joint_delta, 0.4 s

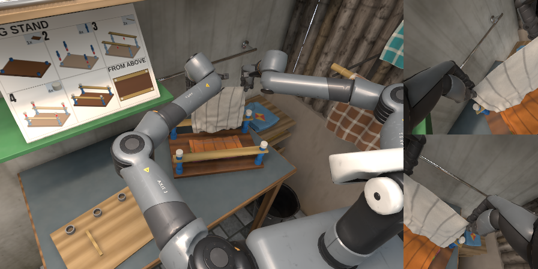R joints 104 57 -99 90 72 -53 66, 736 -135 1119, 11 0 -99, 99 -1 11, 0, tips 14 42 124, 24 51 125, 6 51 125, -13 48 120. L joints 88 44 -73 80 62 -63 53, 750 61 1117, 11 -2 -99, -99 13 -11, 0, tips 16 -39 124, 24 -50 125, 6 -48 125, -13 -48 121. Torso joints 659. Base. Camera -51 303 1730, 66 -23 -71, -27 -96 7

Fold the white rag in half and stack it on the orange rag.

R481471497462511505489500t507532484i498480491m500490494r500500500 L497474482459511513489500t504467484i498519491m500510495r500500500 B500500500
